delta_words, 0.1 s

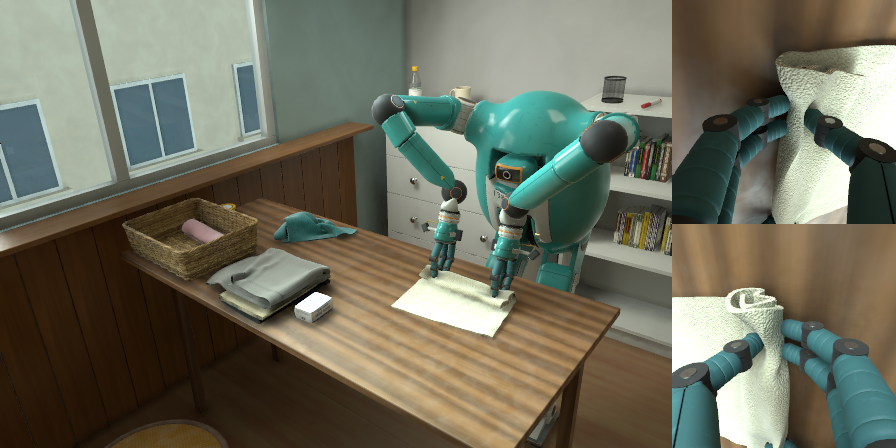R 254 777 1393, -21 94 -26, 59 34 73, 13, tips 0 -26 146, 12 5 147, -12 3 147. L 394 777 1273, -20 95 -24, -59 -31 -74, 11, tips 0 24 146, 12 -3 147, -12 -4 146. Base. Camera 1557, -2 40 92, 100 6 0

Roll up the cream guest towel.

R down 1 tipaway 0 close 13t500513496i500491496m500493496 L down 1 near 1 tipaway 0 close 10t500486496i500509496m500508497 B500500500
